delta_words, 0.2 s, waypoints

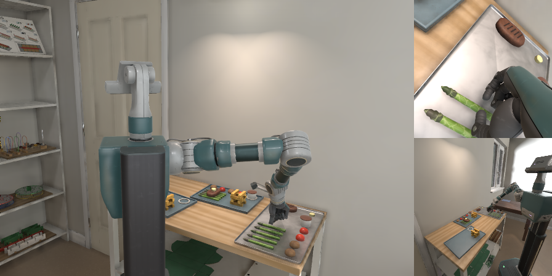R 313 666 1254, -11 98 -14, 49 18 85, 8, tips 17 30 106, 18 64 107, 6 44 74, -10 40 66, -21 39 60. Base. Camera 691, 1 22 98, 100 -3 0

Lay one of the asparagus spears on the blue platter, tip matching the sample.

R left 3 down 4 open 1t500500500i500501500m500500501r500500500l500500500 B500500500
